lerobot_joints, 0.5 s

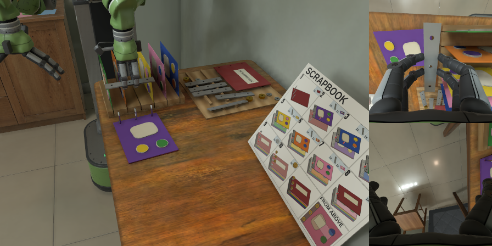R joints 12 4 58 52 60 -148 -27, 544 -301 202, 0 0 -100, 26 97 -1, 126, tips 18 -101 127, 18 102 129, -18 101 130, -18 -100 130. L joints -22 19 51 28 43 -122 65, 574 -1 156, -2 0 -100, -100 -1 2, 23, tips 18 20 146, 18 -19 146, -18 -19 146, -18 20 146. Torso joints 749. Base. Camera 1490 -102 654, -77 24 -59, 30 95 0
{"right_j1.pos": 12.4, "right_j2.pos": 4.0, "right_j3.pos": 57.5, "right_j4.pos": 51.6, "right_j5.pos": 60.2, "right_j6.pos": -148.5, "right_j7.pos": -26.9, "right_grip.pos": 100, "right_thumb_x.pos": 18.4, "right_thumb_y.pos": -100.5, "right_thumb_z.pos": 127.3, "right_index_x.pos": 18.4, "right_index_y.pos": 101.6, "right_index_z.pos": 129.0, "right_middle_x.pos": -18.4, "right_middle_y.pos": 100.7, "right_middle_z.pos": 129.6, "right_ring_x.pos": -18.4, "right_ring_y.pos": -99.7, "right_ring_z.pos": 130.3, "left_j1.pos": -21.6, "left_j2.pos": 18.8, "left_j3.pos": 51.0, "left_j4.pos": 28.4, "left_j5.pos": 42.9, "left_j6.pos": -122.4, "left_j7.pos": 64.6, "left_grip.pos": 18, "left_thumb_x.pos": 18.4, "left_thumb_y.pos": 20.0, "left_thumb_z.pos": 146.4, "left_index_x.pos": 18.4, "left_index_y.pos": -18.6, "left_index_z.pos": 146.3, "left_middle_x.pos": -18.4, "left_middle_y.pos": -18.9, "left_middle_z.pos": 146.0, "left_ring_x.pos": -18.4, "left_ring_y.pos": 19.7, "left_ring_z.pos": 146.1, "t1.pos": 748.9, "forward.pos": 0.0, "left.pos": 0.0, "turn_left.pos": 0.0}

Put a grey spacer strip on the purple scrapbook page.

{"right_j1.pos": 12.4, "right_j2.pos": 4.0, "right_j3.pos": 57.5, "right_j4.pos": 51.5, "right_j5.pos": 60.3, "right_j6.pos": -148.5, "right_j7.pos": -26.9, "right_grip.pos": 100, "right_thumb_x.pos": 18.4, "right_thumb_y.pos": -101.3, "right_thumb_z.pos": 126.5, "right_index_x.pos": 18.4, "right_index_y.pos": 102.4, "right_index_z.pos": 128.2, "right_middle_x.pos": -18.4, "right_middle_y.pos": 102.1, "right_middle_z.pos": 128.3, "right_ring_x.pos": -18.4, "right_ring_y.pos": -101.9, "right_ring_z.pos": 128.3, "left_j1.pos": -20.6, "left_j2.pos": 22.1, "left_j3.pos": 37.2, "left_j4.pos": 28.2, "left_j5.pos": 33.7, "left_j6.pos": -105.2, "left_j7.pos": 58.7, "left_grip.pos": 6, "left_thumb_x.pos": 18.4, "left_thumb_y.pos": 7.8, "left_thumb_z.pos": 141.9, "left_index_x.pos": 18.4, "left_index_y.pos": -0.6, "left_index_z.pos": 139.0, "left_middle_x.pos": -18.4, "left_middle_y.pos": -3.9, "left_middle_z.pos": 141.0, "left_ring_x.pos": -18.4, "left_ring_y.pos": 3.6, "left_ring_z.pos": 139.8, "t1.pos": 749.0, "forward.pos": 0.0, "left.pos": 0.1, "turn_left.pos": 0.0}
